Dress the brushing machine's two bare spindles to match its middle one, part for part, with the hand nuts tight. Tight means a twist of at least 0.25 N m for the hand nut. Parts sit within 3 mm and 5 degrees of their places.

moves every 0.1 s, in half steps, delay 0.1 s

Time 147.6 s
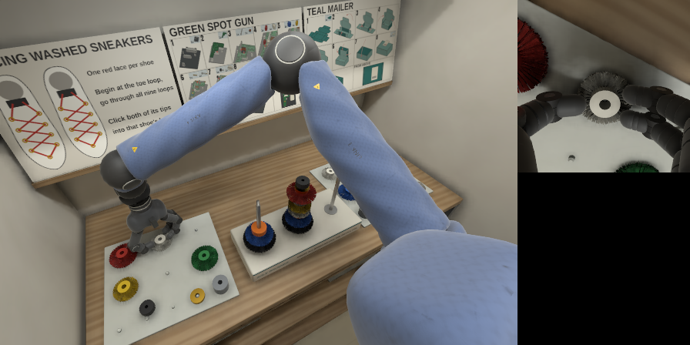C543 R414680364500600500569500573037t500470658i515529660m485530660e514550384

hold
Rt500504500i500495500m500495500
hold
Ri500495500m500495500
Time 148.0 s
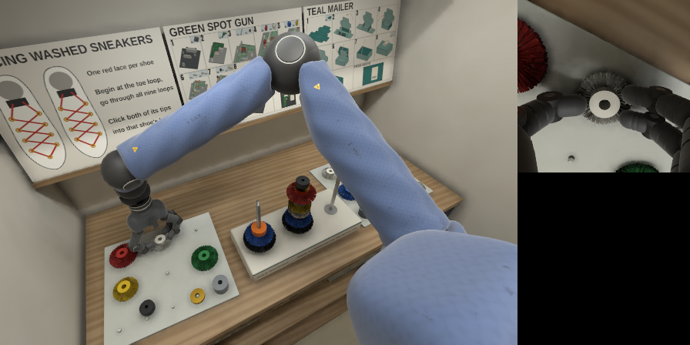C543 R414680364499600500569500573034t500471658i515527660m485527660e514550384

Rt500503500i500495500m500495500
Ri500495500m500495500
Rt500503500i500495500m500495500
Rt500503500i500495500m500495500
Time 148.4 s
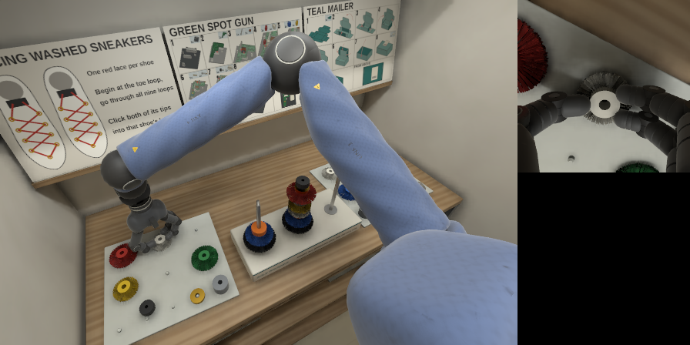C543 R414680364499600500569500573025t500474659i515522660m485522660e514550384

Rt500500499i500499500m500499500
Rt500502498i500498498m500498498
Rt500505497i500496497m500497497
hold
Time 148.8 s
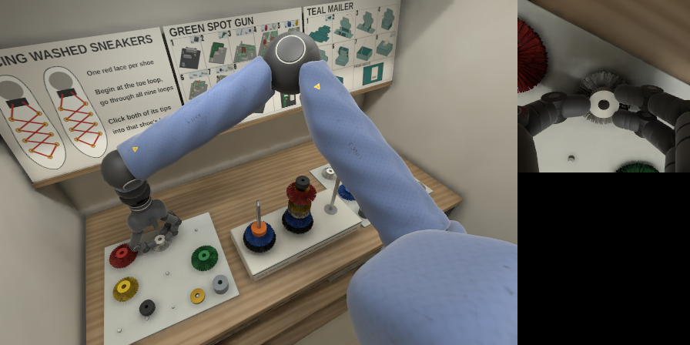C543 R414680364499600500569500573023t500475658i515520660m485520660e514550384

Rt500506498i500495498m500495498
hold
hold
R503482499
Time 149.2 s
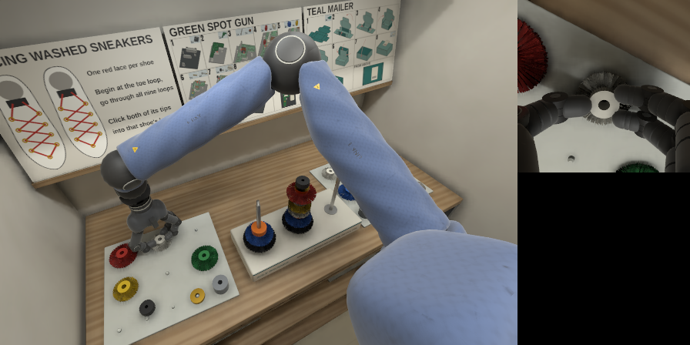C543 R414680364499600500569500573022t500476658i515520660m485520660e514550384

R507462499
R520440497e527458485
R532426495
R545416493
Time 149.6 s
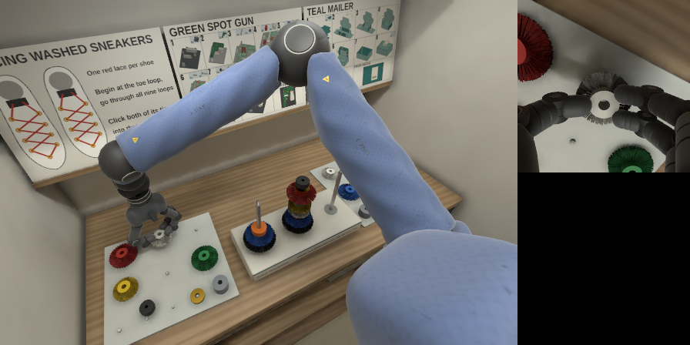C543 R416670364499600500569500573022t500476658i515520660m485520660e518545383

R556416495
R564418492
R571422492
R576426492
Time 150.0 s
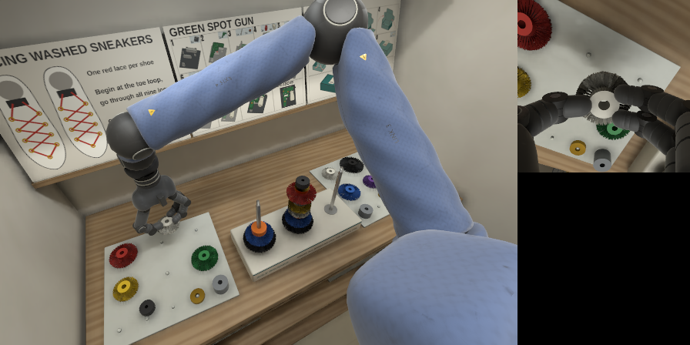C543 R429652362499600501569500573022t500476658i515520660m485520660e532533382

R578430491
R583434492e584458490
R584436490e585460488
R587438489e587466489
